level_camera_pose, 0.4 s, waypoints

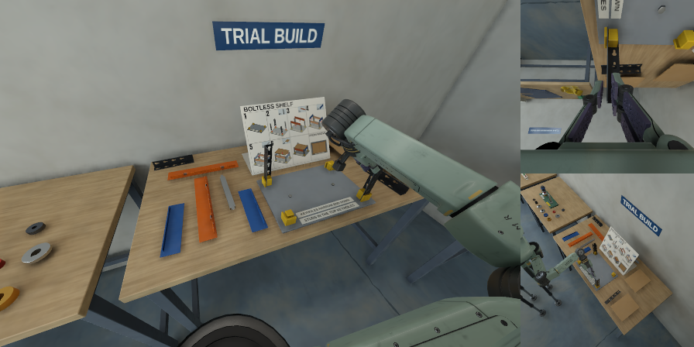R 351 327 438, 67 70 24, -34 0 94, 13. Base. Head -20 39. Camera 506, 0 63 78, 100 0 0
R588582359567570524466500594013 B500500500 E500500

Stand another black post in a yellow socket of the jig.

R574574361567571524466499594013
